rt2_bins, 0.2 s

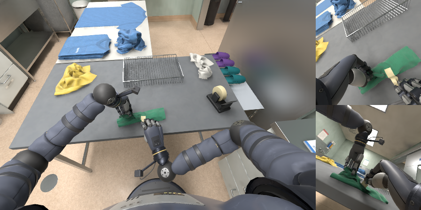R 415 30 889, 84 32 -44, 45 4 89, 0, tips 12 43 125, 19 49 125, 3 50 127, -12 47 122, -27 49 109. L 480 95 884, -27 -19 -95, -96 -5 28, 0, tips 16 -42 123, 21 -54 126, 4 -50 125, -12 -47 122, -27 -49 109. Base. Head -6 54. Camera 122 -7 1438, 58 -6 -81, -10 -99 0

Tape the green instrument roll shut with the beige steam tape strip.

0 128 128 128 128 128 128 255 128 128 128 128 128 128 128 128 128 128 128 128 128 128 128 124 130 128 126 116 128 255 128 128 128 128 129 128 128 128 128 128 128 128 128 128 128 128 128 128 128 128
